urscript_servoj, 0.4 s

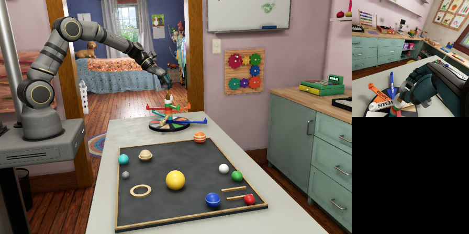R joints -34 28 0 87 -49 57 130, 558 207 195, 38 20 -90, 47 -88 0, 27, tips 13 19 104, 18 58 105, 3 59 105. Torso joints 558. Base. Camera 403 -1028 421, 14 95 -29, 99 -17 -5
servoj([-0.5991, 0.4876, -0.0012, 1.5116, -0.8607, 0.9887, 2.2658])
rq_move(171)
set_thumb([0.013, 0.019, 0.104])
set_index([0.018, 0.058, 0.105])
set_middle([0.003, 0.059, 0.105])
set_torso([0.558])
set_base([0.000, 0.000, 0.0000])

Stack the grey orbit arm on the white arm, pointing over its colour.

servoj([-0.6040, 0.4961, -0.0001, 1.5070, -0.8620, 0.9895, 2.2711])
rq_move(218)
set_thumb([0.015, 0.041, 0.097])
set_index([0.017, 0.045, 0.101])
set_middle([0.004, 0.050, 0.102])
set_base([0.000, 0.000, 0.0002])
